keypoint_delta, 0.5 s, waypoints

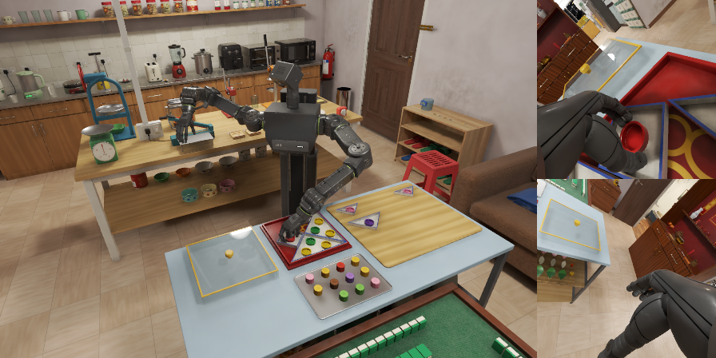R -404 601 1454, 0 100 0, -27 0 -96, 81, tips 13 -10 103, 18 89 104, 3 90 105, -11 90 102, -24 88 86. L 53 906 1063, -1 100 0, 95 1 31, 45, tips 13 -10 104, 20 -68 105, 5 -68 105, -8 -33 55, -18 -33 50. Base. Camera 934, -2 50 86, 100 4 0

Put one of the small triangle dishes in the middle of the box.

R500500500500500500500500500 L499459500496501498505501501t500499500i500500500r500500500l500500500 B500500500
